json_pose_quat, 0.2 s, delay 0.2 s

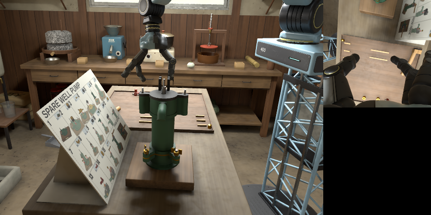R 650 -61 1100, -1 29 -96, 99 -14 -5, 89, tips 0 -63 176, 30 125 157, 0 49 178, -30 124 157. Base. Camera 859 985 1392, -21 -90 -37, -98 21 2
{"arm": {"position": [0.650, -0.061, 1.100], "rotation": [0.114, -0.749, -0.646, -0.092], "gripper": 0.089, "thumb": [0.000, -0.063, 0.176], "index": [0.030, 0.125, 0.157], "middle": [0.000, 0.049, 0.178], "ring": [-0.030, 0.124, 0.157]}, "base": [0.000, 0.000, 0.000]}

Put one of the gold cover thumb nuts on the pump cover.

{"arm": {"position": [0.640, -0.168, 1.057], "rotation": [0.074, -0.715, -0.693, -0.054], "gripper": 0.058, "thumb": [0.000, -0.048, 0.174], "index": [0.030, 0.124, 0.157], "middle": [0.000, 0.031, 0.160], "ring": [-0.030, 0.125, 0.157]}}
